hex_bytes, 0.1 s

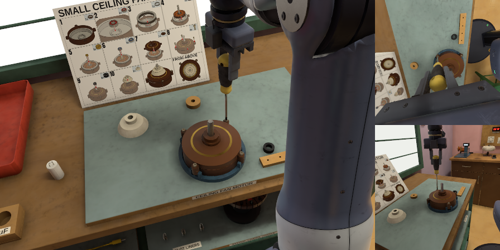R 54 439 567, 0 100 1, 46 1 -89, 33. Base. Camera 674, -6 73 68, 100 8 0

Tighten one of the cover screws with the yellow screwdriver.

8018058027FE800AD8C83800800800
